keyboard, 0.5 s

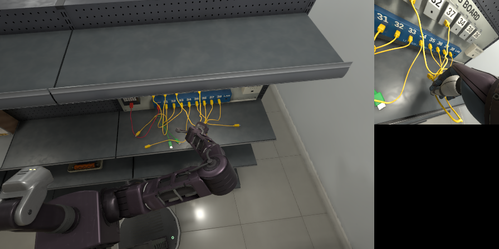R 44 845 438, -9 99 6, 48 -1 88, 0, tips 11 36 105, 18 40 105, 3 42 107, -11 38 102, -23 40 92. Base. Camera 2001, -1 87 50, 100 1 0

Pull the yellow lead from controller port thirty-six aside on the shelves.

> a1 s1
